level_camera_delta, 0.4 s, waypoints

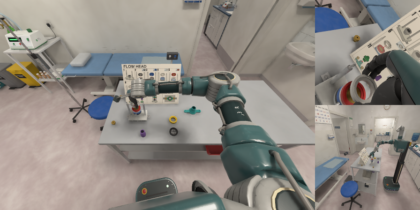R -146 510 419, 0 100 0, -50 0 87, 49, tips 16 12 125, 24 76 125, 6 77 125, -10 42 56, -22 42 51. Base. Head -10 52. Camera 1515, 0 78 62, 100 0 0

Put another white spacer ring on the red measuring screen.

R502502500500501500485t501513499i499494499m500493499r500500500l501500500 B500500500
